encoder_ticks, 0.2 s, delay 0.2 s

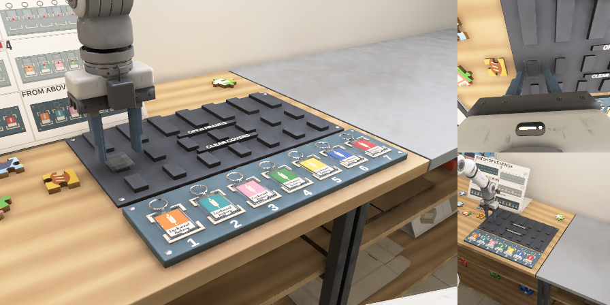R joints -23 43 99 0 37 2, 570 218 27, -1 0 -100, 36 -93 0, 44. Torso joints 483. Camera 0 197 317, 85 -23 -47, -24 -97 2
1785,2543,3179,2048,2475,2069,44,483

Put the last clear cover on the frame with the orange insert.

1783,2551,3170,2049,2473,2070,44,483
